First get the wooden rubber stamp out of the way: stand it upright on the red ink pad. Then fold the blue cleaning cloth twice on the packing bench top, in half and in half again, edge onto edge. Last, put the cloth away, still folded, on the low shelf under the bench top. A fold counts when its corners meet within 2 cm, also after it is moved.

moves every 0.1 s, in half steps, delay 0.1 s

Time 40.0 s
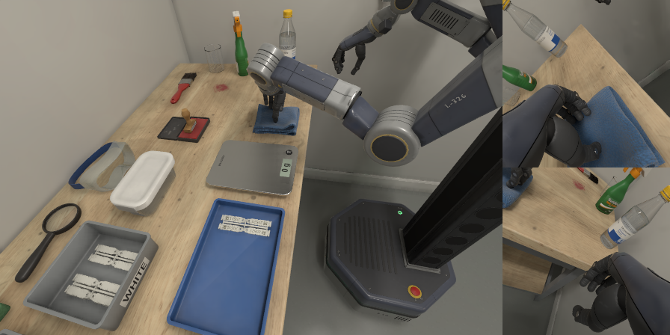C548 R572603451500600500412500547031t515524624i521570626m504569625r487570622l472572609e653580397 L508611408494600502476500403044t515482624i521424625m504424625r487423622l472421609e560580338

Lt500501501
hold
L504502498500492500500i500499500m500499500
L508502495500484500500
L510502495500476498500t500502500
L512504495500470498500t501502500
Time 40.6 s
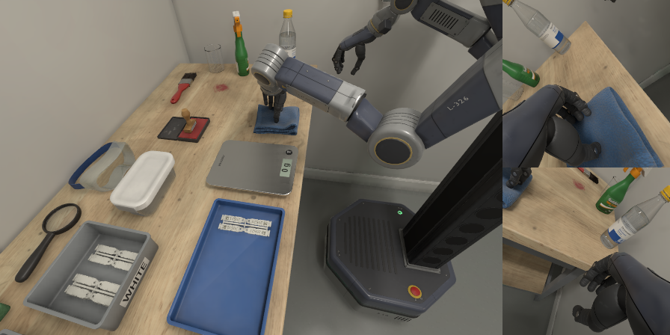C548 R571603451500600500412500547031t515524624i521570626m504569625r487570622l472572609e653580397 L509611407493600502484501401043t514482625i521424626m504424625r487423622l472421609e562581337

L513502495500466498500
L513502495500464498500i500498500
L514502497500464498500t502502500
L514502497500466498500t502503500
L512504495500466498500i501498500
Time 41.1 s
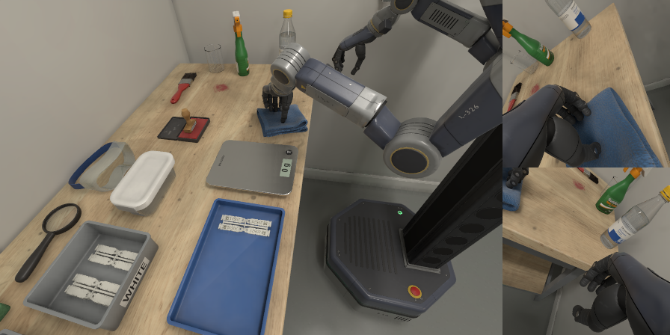C548 R572603451500600500412500547031t515524624i521570626m504569625r487570622l472572609e653580397 L512611407495600500516501401044t514482624i521424625m504423625r487423622l472421609e570585334

L512502495500466500500
L513502495500466498500
L514502497500464498500t502503500
L512502495500464498500i500499500
L513504495502466498500
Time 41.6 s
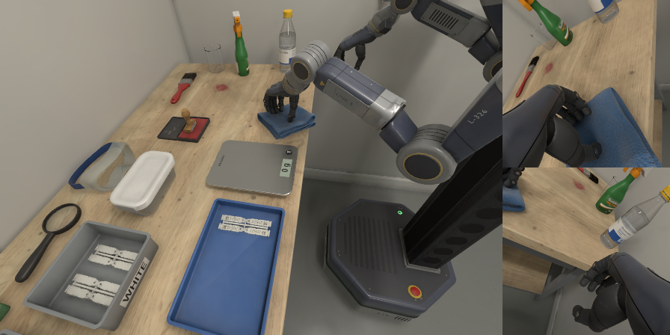C548 R572603451500600500412500547031t515524624i521570626m504569625r487570622l472572609e653580397 L514611406496600499546501411045t515483624i521423625m504423625r487423622l472421609e577588332

L513502495502466498500
L513502495500464498500
L512502497500464498500
L512502497500466498500
L513504495500466498500m501501501
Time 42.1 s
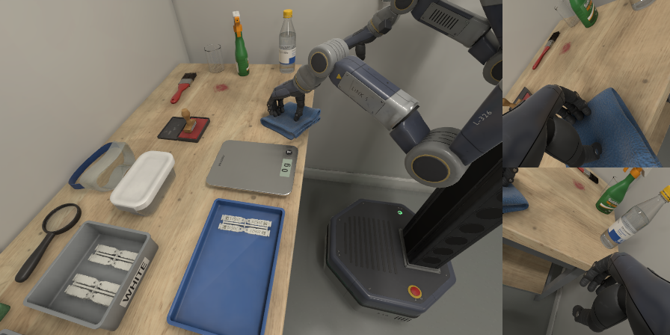C548 R572603451500600500412500547031t515524624i521570626m504569625r487570622l472572609e653580397 L517611406498600500572502431045t515483624i521423625m504423625r487423622l472421609e581589330

L513504495500464498500t501502501i499500501
L513502495500464498500
L513502495500466498500
L513502495500466498500m499500500
L512504495500466498500m499500499
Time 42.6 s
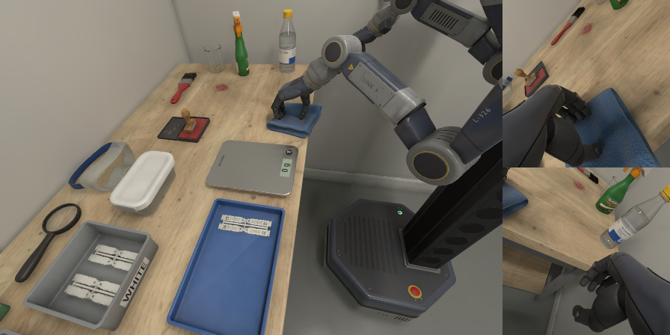C548 R571603451500600500412500547031t515524624i521570626m504569625r487570622l472572609e653580397 L520611405499600500590501457045t515483625i521424626m505424626r487423622l472421609e583589331

L512504495500472498500i500499499
L510502495500478498500t500502500
hold
L504502498500496500500
Li501500500
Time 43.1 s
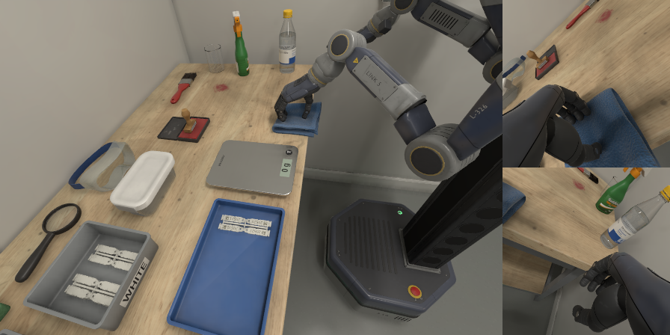C548 R571603451500600500412500547031t515524624i521570626m504569625r487570622l472572609e653580397 L522611404500600500597500475045t515483625i521423625m504423625r487423622l472421609e583589333

hold
hold
L504492496502506502500
L506482495506512503500
L507470493511518507500
L511464491515524510500t500505499i500495500m500496500r500495500l501496500
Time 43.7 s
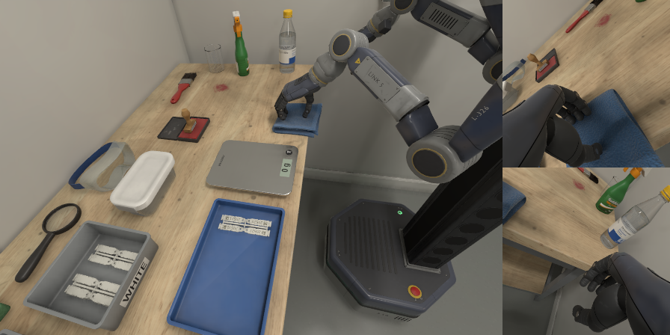C548 R571603451500600500412500547031t515524624i521570626m504569625r487570622l472572609e653580397 L522609404498600502596502471046t515484625i521424625m504423625r487423622l472421609e584589332

L517470486518524514500t500512499i500487500m500487500r500487500l501490500
L522480482520522516500t500512500i499486500m500486500r500486500l501488500
L530490479522520518500
L531498475522518518500
L533500474520518518500i500499500l500498500
